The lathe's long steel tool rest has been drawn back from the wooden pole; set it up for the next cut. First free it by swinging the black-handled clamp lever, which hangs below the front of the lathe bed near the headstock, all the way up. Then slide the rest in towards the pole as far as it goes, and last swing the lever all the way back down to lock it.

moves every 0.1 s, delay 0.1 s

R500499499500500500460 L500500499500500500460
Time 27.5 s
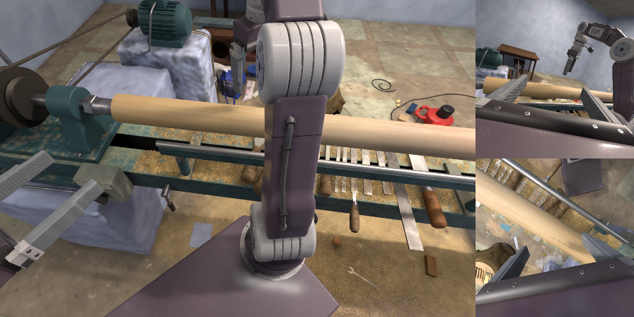C556 R511593374500600500420500440110e516540312 L437573296550507586587490451110e455535225

R507502496500501500460 L496507503499501500460
R519506490500504500460 L490519508497503501460
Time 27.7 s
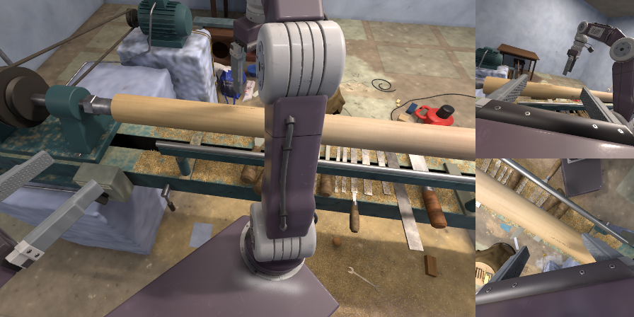C556 R512594373500600500420500440095e516539312 L436574297550508586586490451105e453535225

R531509484501506500460 L485532513496504501460
R538512480501507499480 L483542516496504501476
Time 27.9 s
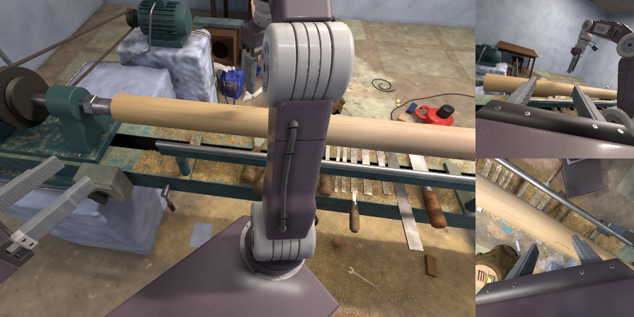C556 R517595371500600500418500443057e517539310 L434579299552510585585489449065e449534226

R542514477501508499500 L483547518497504502500
R544516476501508499500 L485549519497503502500
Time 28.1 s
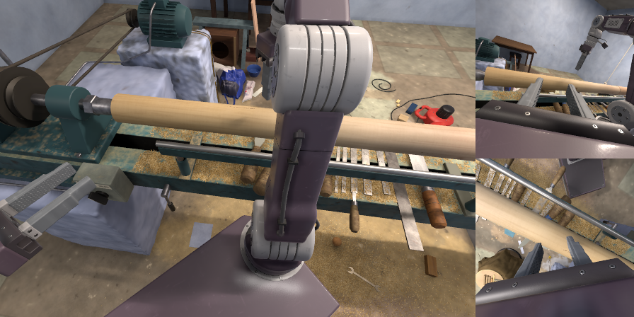C556 R525598367500600501415500447050e520537305 L431588303555512583583488446050e438534230

R544516476502508499500 L488550519497501502500
R544516475502509498500 L490551518497500501500
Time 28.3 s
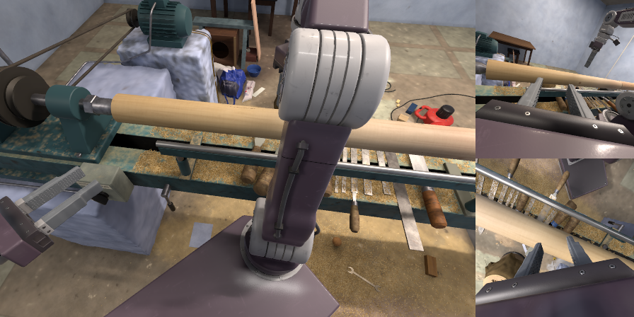C556 R537603361500600503411501454050e522535297 L427601308557514581582488444050e420539238

R544516474502509498500 L491552516497500501500
R543516473502508497500 L492552515497499502500
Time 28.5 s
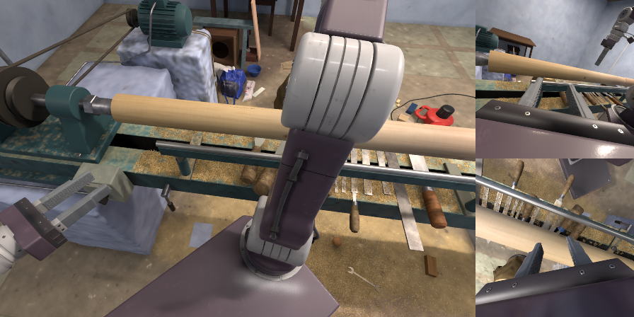C556 R546606355501600504408502460050e522535293 L425612312558515580582487444050e410544245

R542516472502508497500 L493553514497499502500
R542516471502509497500 L494553514497499502500
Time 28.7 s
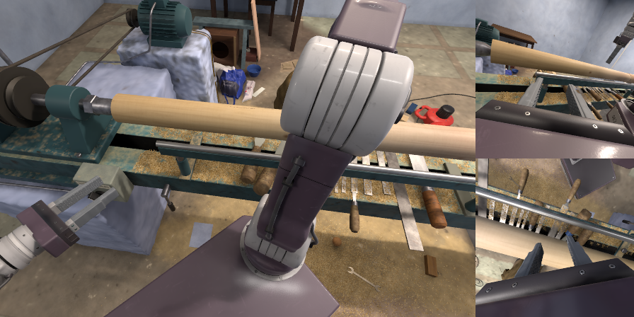C556 R555610350502600506406504465050e522534291 L424623315558517580582487444050e402551251

R541517470502509496500 L495554513497499502500
R540517469502509496500 L497553512497499502500
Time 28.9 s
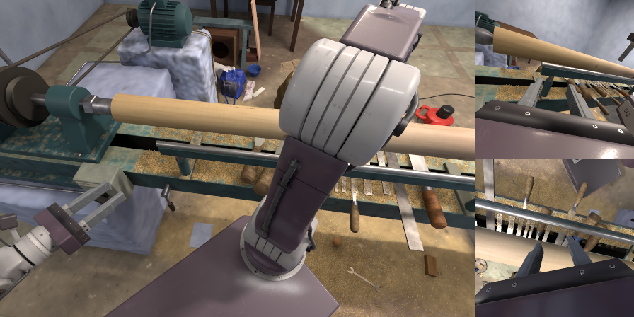C556 R562613345504600508405506470050e522534290 L423632317558519580582487444050e399556253

R540517469502509496500 L497553512498499502500
R540518469502509496500 L497553512498499503500
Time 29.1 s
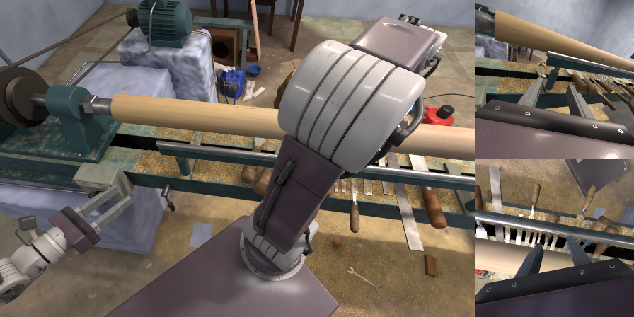C556 R572618337507599510403509478050e523534288 L423646320557520579582487444050e391570261

R540520471503509495500 L497554512498499503500
R541521473504509495500 L498554512498499503500
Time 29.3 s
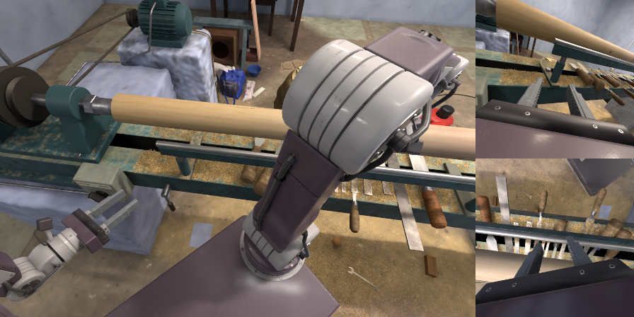C556 R580622331510599512402512485050e524534288 L422658323557522579582488444050e388580266

R543523476504509495500 L498553512498498503500
R544525480504509495500 L498553512498498503500
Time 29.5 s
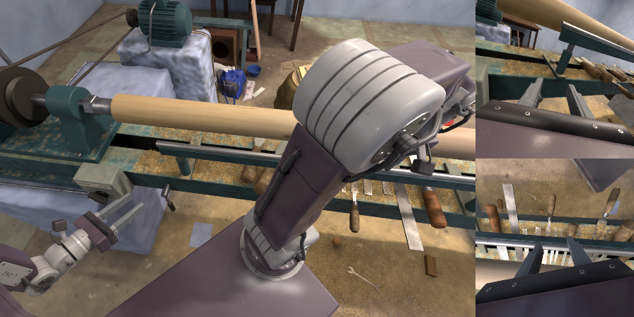C556 R589627326513598514401515492050e529535289 L422669326556524579583489445050e387590269

R544526483505510495500 L499554512499498504500
R545527486505510495500 L499554512499497504500
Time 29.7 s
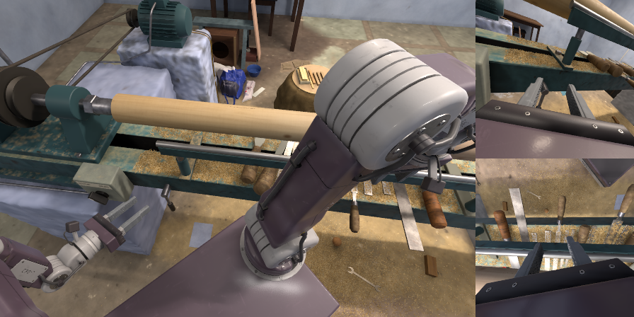C556 R598633322517597517401517499050e535536290 L422681328555525579583491445050e387600272

R544528490504509495500 L499553511498497504500
R541528494503509494500 L500553511498496505500
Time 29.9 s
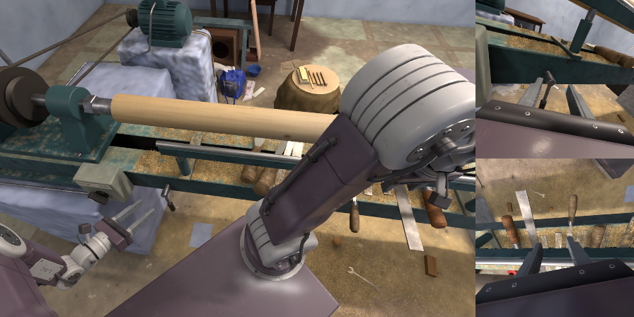C556 R608639320521596519402520507050e543538291 L422692331554527580584492446050e389611274

R531521503502507495500 L502554511499496505500
R518510515501504497500 L503554511499496505500
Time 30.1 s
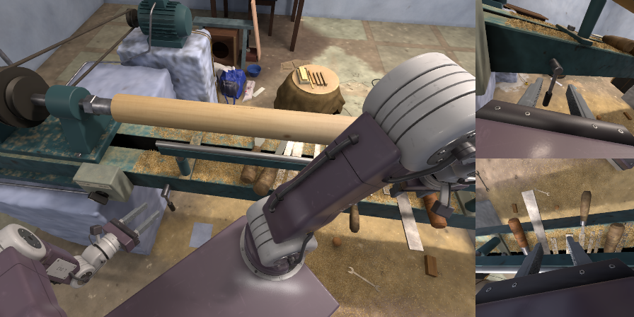C556 R614644320525595519403522512050e548541293 L423704333551529581585495448050e391621275

R507502517 L505552513498496505500
R501499510 L508550515498495505500
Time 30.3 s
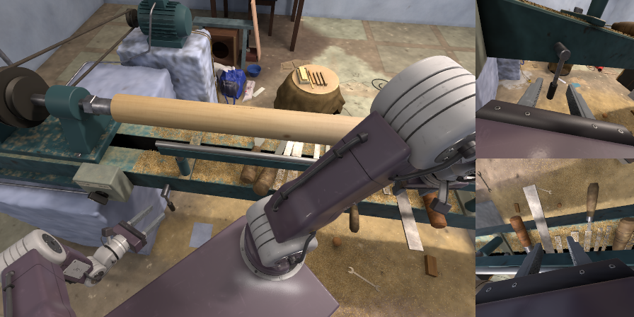C556 R616645323525595519404523513050e550542294 L424713335549531581586496449050e393626275

L511538520499496504500
L513521526
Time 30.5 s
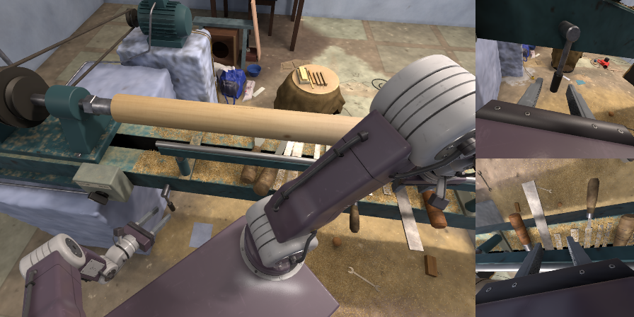C556 R616645325526595519404524514050e550542295 L427724340546533582588499452050e402639276

L513509529
L512504527
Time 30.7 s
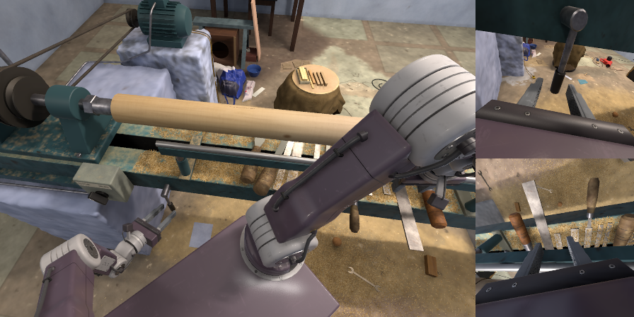C556 R616645325526595519404524514050e550542295 L430727346545534582588499452050e407642278

L508501519
hold
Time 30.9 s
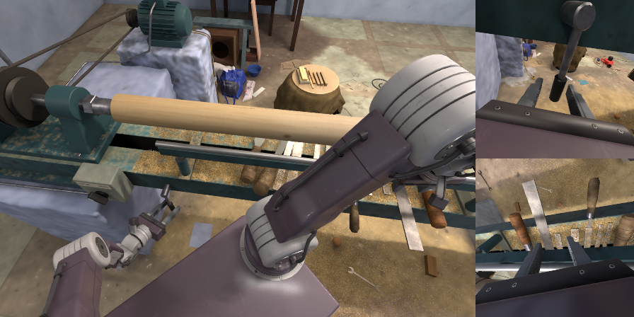C556 R616645325526595519404524514050e550542295 L432727350545534582588499452050e409643279

hold
hold
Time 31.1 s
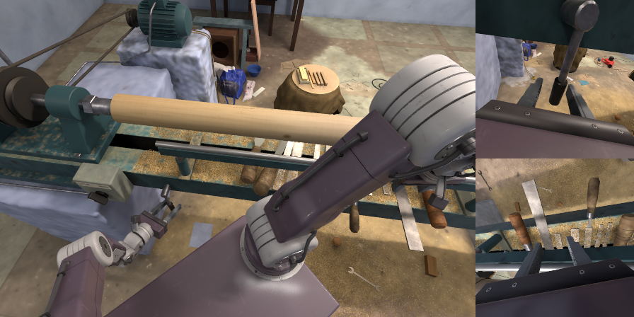C556 R616645325526595519404524514050e550542295 L432727351545534583588499453050e411643280

hold
hold
R499499499 L499499500
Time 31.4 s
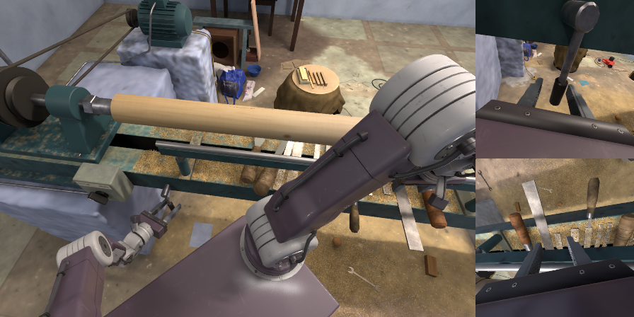C556 R616645325526595519404524514050e550542295 L432727351544534583588499453050e411643280

R499498498
hold
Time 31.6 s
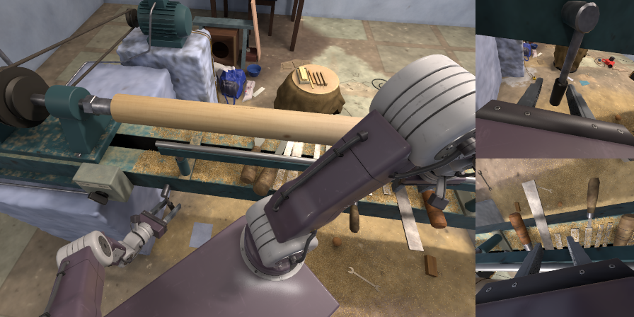C556 R616644324526595519404524513050e550542295 L432727351544534583588499453050e411643280

hold
hold
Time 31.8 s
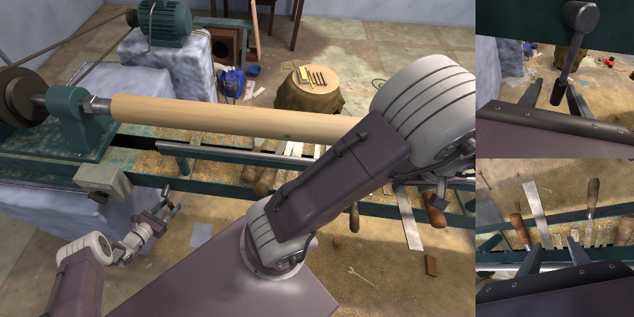C556 R616644324526595519404524514050e550542295 L432727351544534583588499453050e411643280

L499500500500500500467
hold
hold
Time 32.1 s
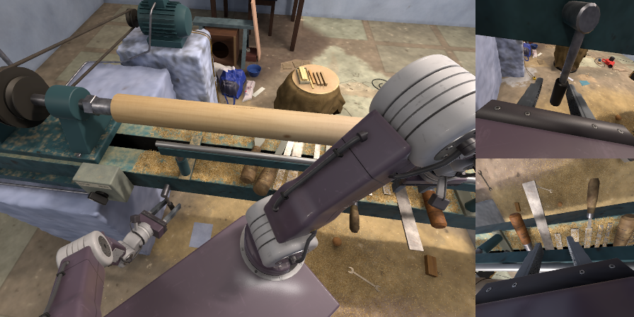C556 R616644324526595519404524514050e550542295 L432727351544534583588500453045e411643280

hold
R499499500
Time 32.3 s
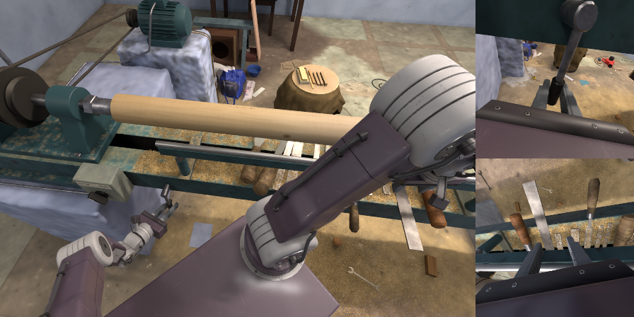C556 R616644325526595519404524514050e550542295 L432727351544534583588500453022e410643280

hold
L497499501500499501492
L492499502501499505500
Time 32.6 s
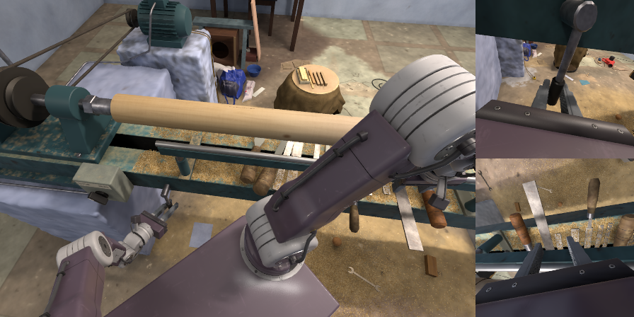C556 R616644324526595519404524514050e550542295 L432727351544534583588501453022e410643280

L486499503501500510504
L480498504502500514500
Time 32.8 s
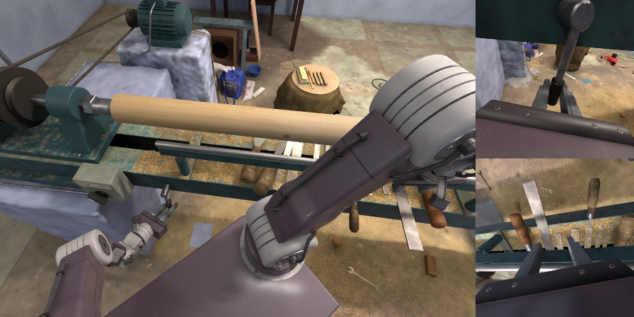C556 R616645324526595519404524514050e549542295 L431727351542536583588506453022e410642280

L477497504502499517500
L476496504502499518500
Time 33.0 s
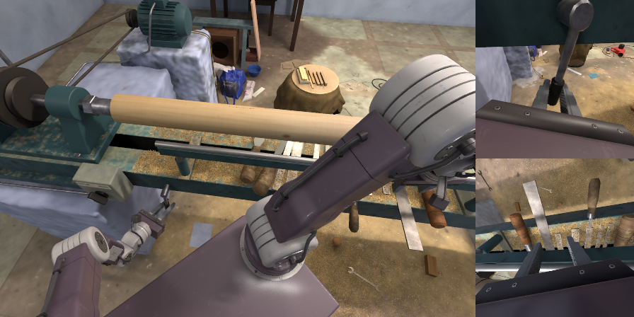C556 R616644324526595519404524514050e549542295 L428727351538539584586517452022e409640281

L476494504503499518500
L477493504503499518500
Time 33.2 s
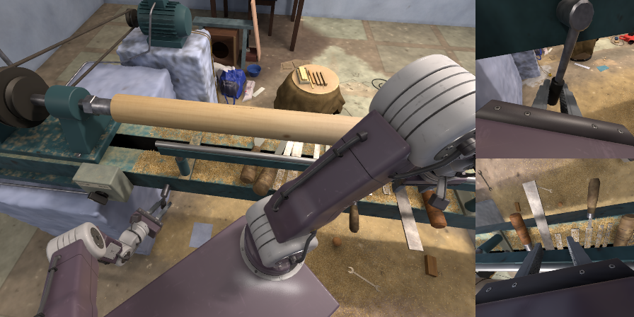C556 R616644324526595519404524514050e549542295 L423726352531543585582533453022e408635283

L477492504503499519500
L477490504503499519500
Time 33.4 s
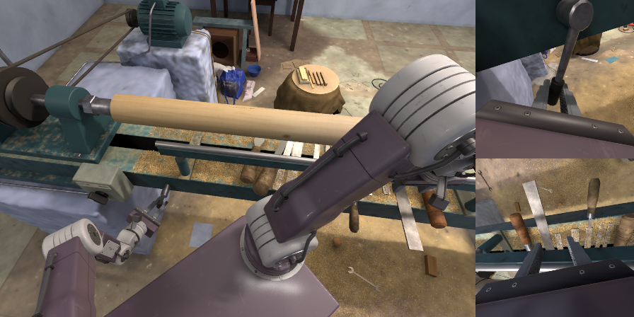C556 R616644324526595519404524514050e549542295 L419725352525545586577544454022e407631285

L478489504503499519500
L479488504503499519500
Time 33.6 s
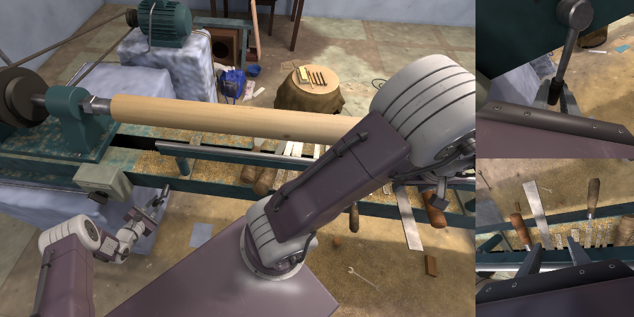C556 R616644324526595519404524514050e549542295 L416723353520546586572553455022e407630285

L480487504503499519500
L481485504503500519500
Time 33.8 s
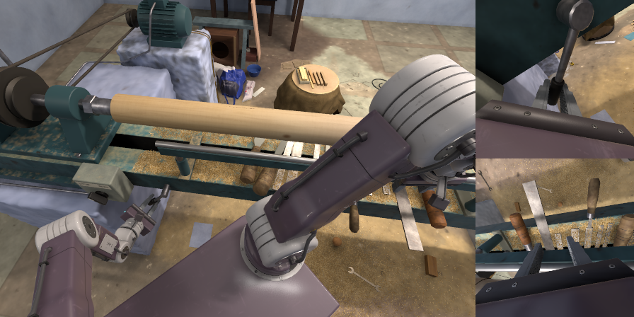C556 R616644324526595519404524514050e549542295 L412720353512547587562565456022e407625287

L482484504503500520500
L483483503503500520500
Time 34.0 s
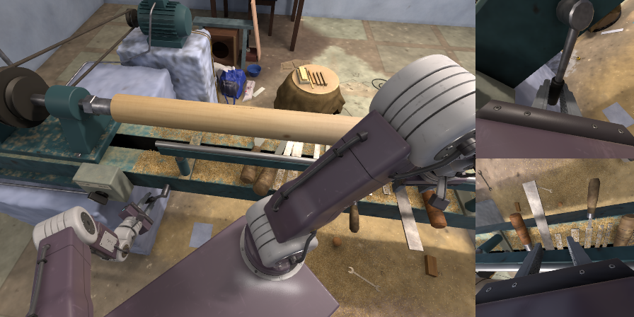C556 R616644324526595519404524514050e549542295 L409717354506547588552574457022e408622288

L485483503504499520500
L486482503504499519500
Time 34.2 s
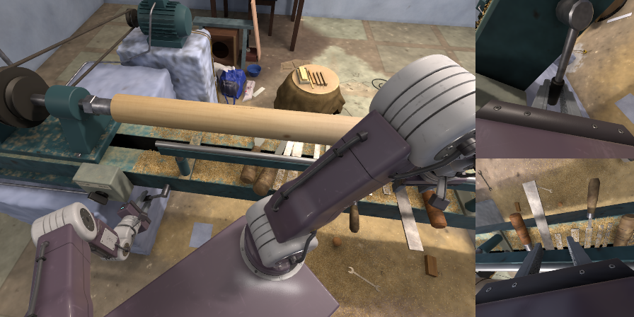C556 R616644324526595519404524514050e550542294 L407714354499545589542581459022e409620289

L488483503503500518500
L490485502503500515500
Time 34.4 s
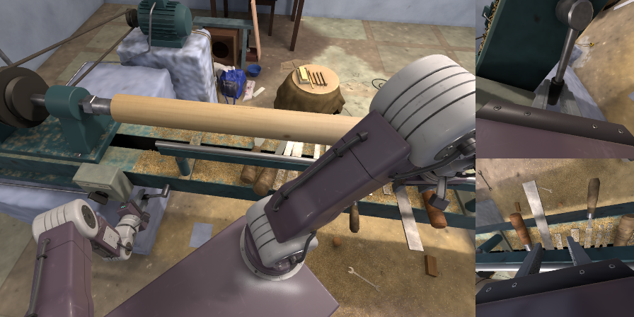C556 R616644324526595519404524514050e550542294 L405711354494544590532586460022e410618290

L492488502502500511500
L495492502501500507500
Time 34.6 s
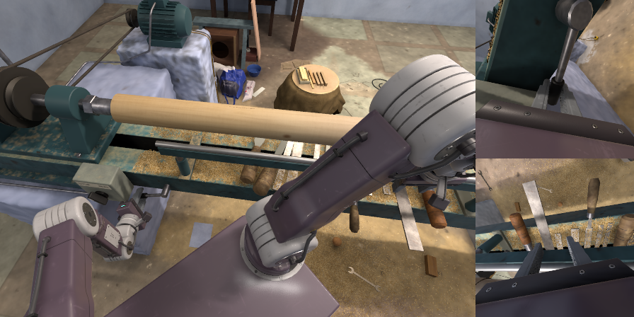C556 R616644324526595519404524514050e550542294 L404709354491542590526588461022e411618290

hold
R499499499
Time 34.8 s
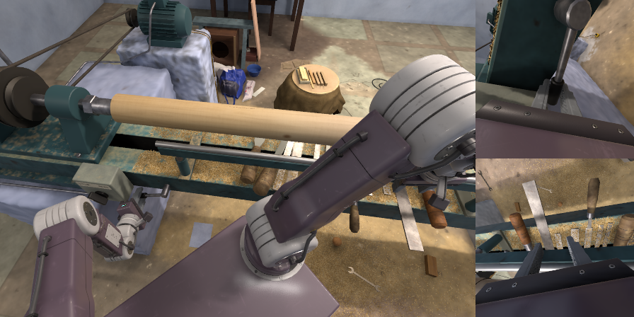C556 R616644324526595519404524514050e550542294 L404709354490542590524589461022e411617291

hold
hold
R500499502 L496496502502500501500
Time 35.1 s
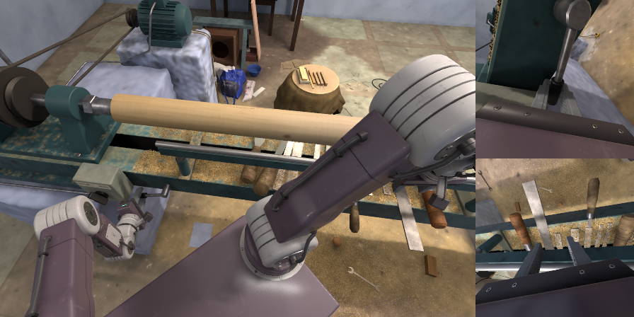C556 R616644324526595519404524514050e550542294 L404709354490542590524589461022e411617291

R500499507 L497498501501500499500
R501499510 L497498501501500498500
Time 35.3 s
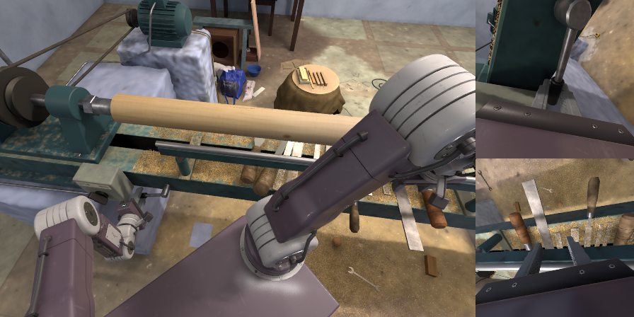C556 R616644325526595519404524514050e550542295 L404709354490542590525589461022e411617291

R500499510
R500499509
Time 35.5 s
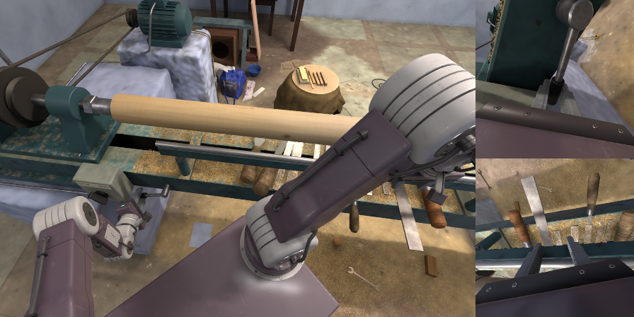C556 R617644327526595519404524514050e550543296 L404709354491542590527588461022e411617291

R501499511 L498498502
R502499514
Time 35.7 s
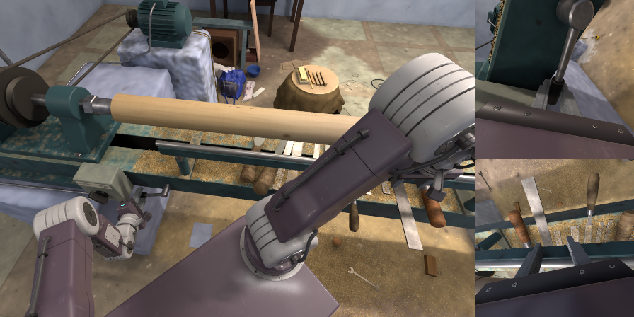C556 R617644329526595518404524514050e551543298 L404709355491542590527588462022e411617292

R502499519
R502499521
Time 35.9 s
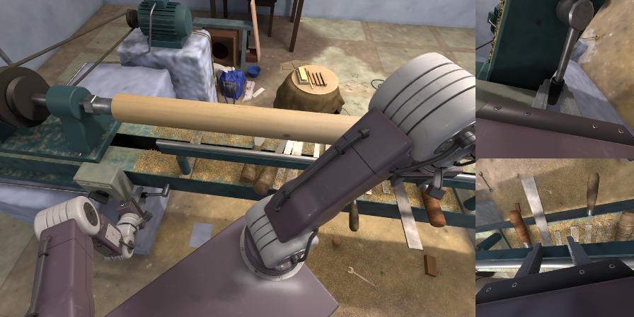C556 R617644330526595517404524514050e551543299 L404709356491542590527588462022e412618292

R502499521
R502500520
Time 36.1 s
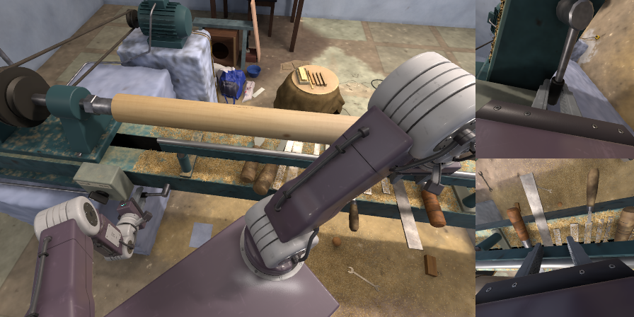C556 R617644333526595517404524514050e552544300 L404709356491542590527588462022e411618292

R502500519
R502500518
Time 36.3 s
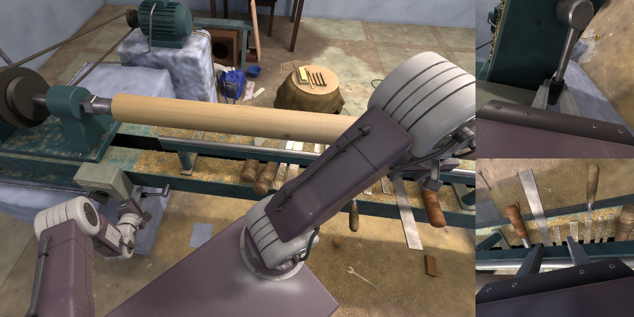C556 R618644335526595517404523514050e552544301 L404709356491542590527588462022e411618292

R502499519
R502499520
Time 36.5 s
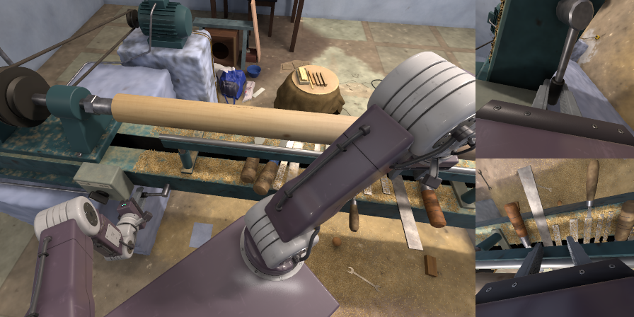C556 R618644336526595517404523514050e552545302 L404709356491542590527588462022e411618292

R502499520
R502500519
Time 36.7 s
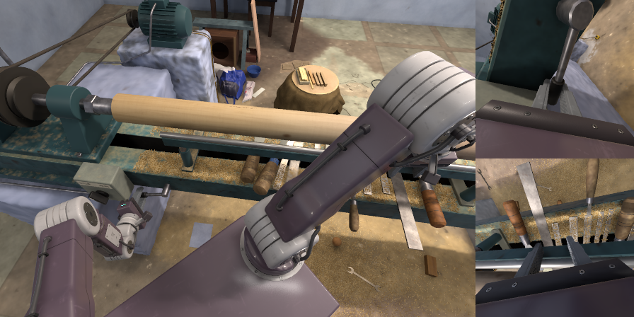C556 R618644338525595516404523514050e553545303 L404709356491542590527588462022e411618292

R500501503500500500500 L500501502500500500500
R500501504499500500500
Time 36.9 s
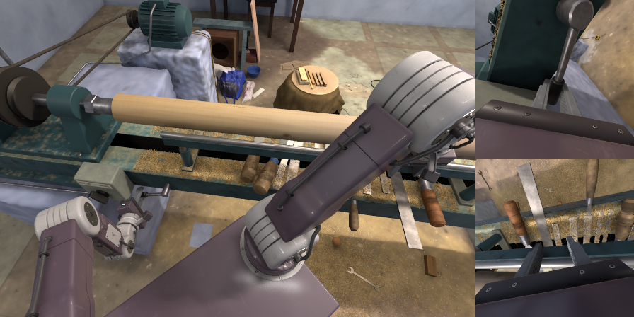C556 R618644338525595516404523514050e553545304 L404709356491542590527589462022e412618293

hold
R499501506502499500500 L499501502
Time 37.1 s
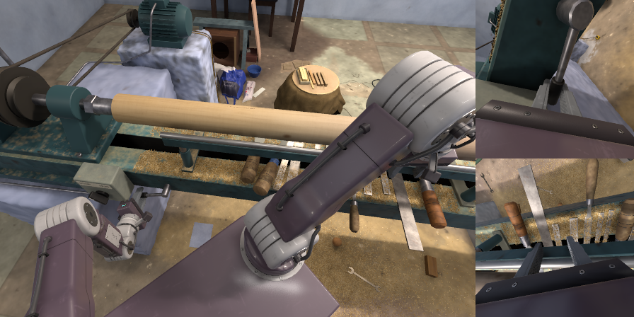C556 R618644336525596513404524514050e553545303 L404709355491542591527589462022e411618291

hold
R500501505
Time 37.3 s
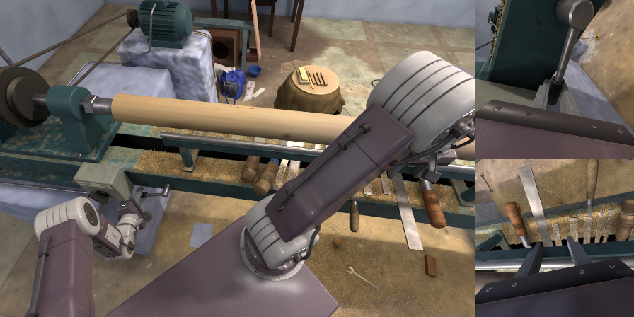C556 R618644337525596514404523514050e553545303 L404709355491542591527589462022e411618292

R499500500 L501504502499500497500
R498499492 L503509501498500492500
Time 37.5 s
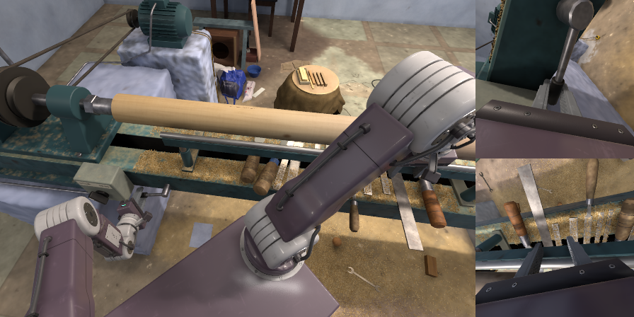C556 R618644337525596515404523514050e553545303 L404709355491542591527588462022e411618292

R496497484 L506514501497500486500
R496495479 L508516500497500483500
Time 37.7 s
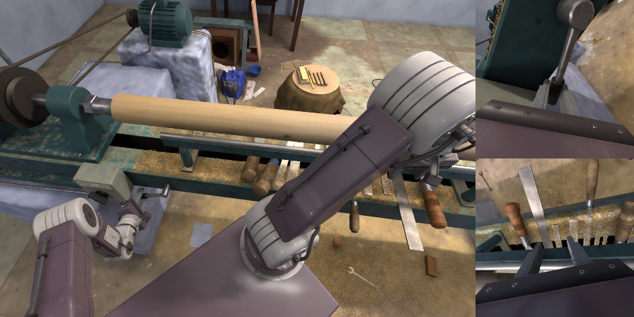C556 R617644333525596515404523513050e551544300 L405712354495544590536585461022e410619290

R496495478 L510517500497500482500
R496496480 L512517500496500480500
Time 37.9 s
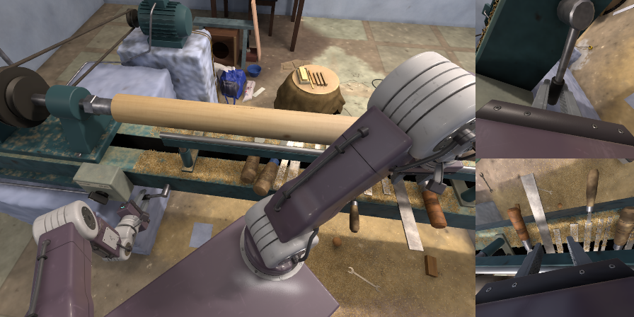C556 R617643329525595516404523513050e551543299 L407714354499545590543581460022e409620290

R496496481 L513516500496501480500
R496496481 L514515500496501480500
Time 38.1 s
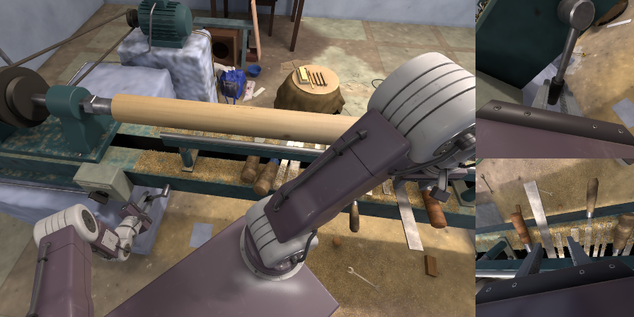C556 R616643325525595516404523513050e550542297 L409718354506546589554573459022e409622289

R496496481 L515514499496500480500
R496496481 L515513499496500480500
